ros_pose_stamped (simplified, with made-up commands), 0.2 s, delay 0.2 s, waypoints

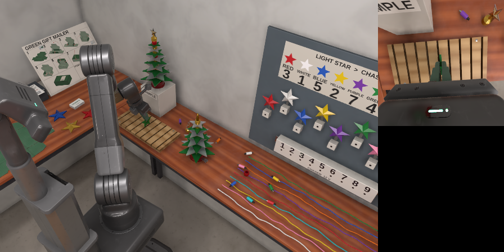R 516 227 85, 30 -8 -95, -15 -99 4, 4. Base. Camera -365 -581 1112, 62 39 -68, 53 -85 0
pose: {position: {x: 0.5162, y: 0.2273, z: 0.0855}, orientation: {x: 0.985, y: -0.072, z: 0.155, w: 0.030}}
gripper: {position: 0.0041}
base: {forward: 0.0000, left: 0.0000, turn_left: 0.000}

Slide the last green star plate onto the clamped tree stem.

pose: {position: {x: 0.5167, y: 0.1582, z: 0.1595}, orientation: {x: 0.959, y: -0.057, z: 0.126, w: 0.246}}
gripper: {position: 0.0000}
base: {forward: -0.0002, left: 0.0002, turn_left: 0.000}
